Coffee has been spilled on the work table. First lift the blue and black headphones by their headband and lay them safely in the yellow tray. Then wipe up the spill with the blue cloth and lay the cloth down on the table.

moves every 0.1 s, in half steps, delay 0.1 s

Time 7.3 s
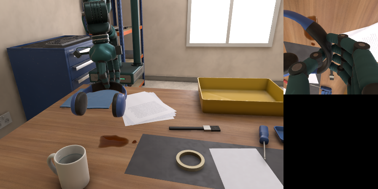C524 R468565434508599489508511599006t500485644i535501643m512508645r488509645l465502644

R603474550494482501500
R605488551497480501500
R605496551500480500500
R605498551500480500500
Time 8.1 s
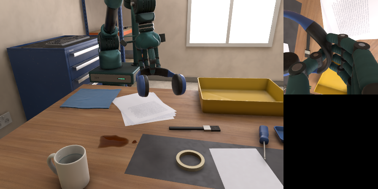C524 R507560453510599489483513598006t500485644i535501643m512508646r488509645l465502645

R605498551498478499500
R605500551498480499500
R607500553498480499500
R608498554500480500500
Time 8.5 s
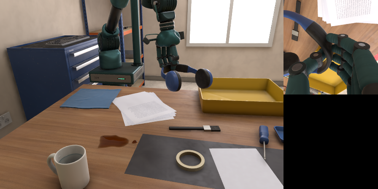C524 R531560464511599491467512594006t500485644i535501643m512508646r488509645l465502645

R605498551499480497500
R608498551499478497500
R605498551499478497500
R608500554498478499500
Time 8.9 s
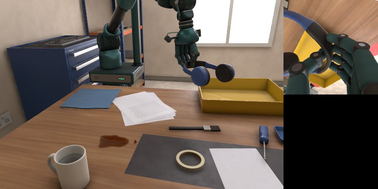C524 R553560474513599493454512588006t500485644i535501643m512508646r488509645l465502645

R607500553498480499500
R607500553499480497500t500526485i500497499
R602506549499482497500
R598518547498482496500
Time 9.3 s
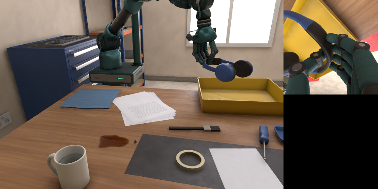C524 R572560484513599495443512581006t500485644i535501643m512508646r488509645l465502645

R589536543498484496500
R574554536499488497500
R555568526498492499500
R538576518
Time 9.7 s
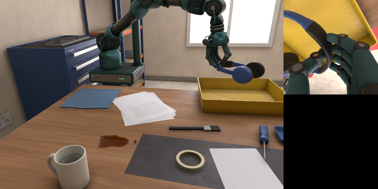C524 R591568493515599496434512574006t500485644i535501644m512508646r488509645l465502645

R522570510
R513554506
R507534504
hold
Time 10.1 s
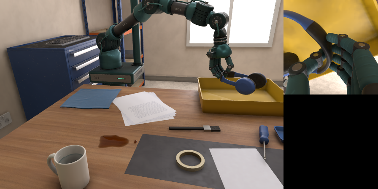C524 R595581495515599496433513573006t500485644i535501644m512508646r488509645l465502645

R500502500
hold
R500498500499500497500
hold
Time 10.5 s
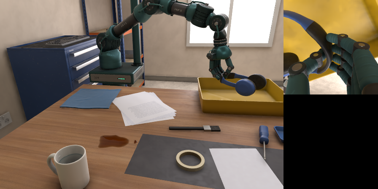C524 R595582495515599496433513573006t500485644i535501644m512508646r488509645l465502645

hold
R501514498
R501530498
R501548498t500527484m500489496l500499499
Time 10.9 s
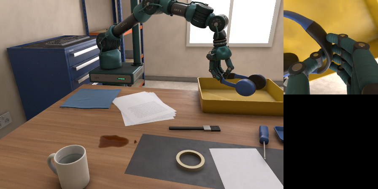C524 R596584495515599496433513573006t500485644i535501644m512508646r488509645l465502645

R500554500497498498500
R501556498
R500548500
R500542500
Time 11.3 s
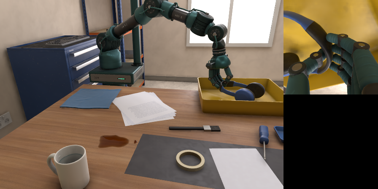C524 R596595495516599495433514573006t500485644i535501644m512508646r488509645l465503644

R500536500501500498500t500521489i500498499m500491497r500494498
R501532498t500507497i500499499m500497499r500498499l500499500
R501528498t500499500i500500499m500499500r500500499l500501500
Rt500499500i500501500m500500499r500501500
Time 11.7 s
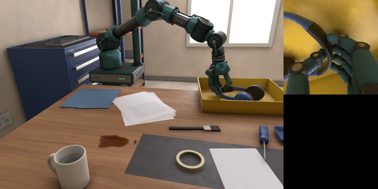C524 R596602495516599496433514573007t500485644i535502644m512509646r488510645l465503645

R500506500t500499500m500500499l500501500
Rt500499500i500501500m500501500r500501500l500502500
Rt500497500i500503500m500503500r500503500l500503500
Rt500493500i500510501m500509500r500507500l500510501
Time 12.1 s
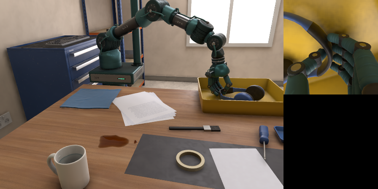C524 R596603495517599496433514573010t500483644i535502644m512510646r488511645l465504645

Rt500490500i500516502m500512500r500511501l500516502
Ri500517502m500511500r500510501l500516501
Rt500495500i500513502l500511501
Rt500498500m500503501
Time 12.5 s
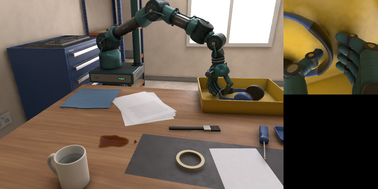C524 R596603495517599496433514573029t500475645i535518646m512522646r488522646l465520646

R500492500
R500476500
R497454501i500501500l500501500
R493434500
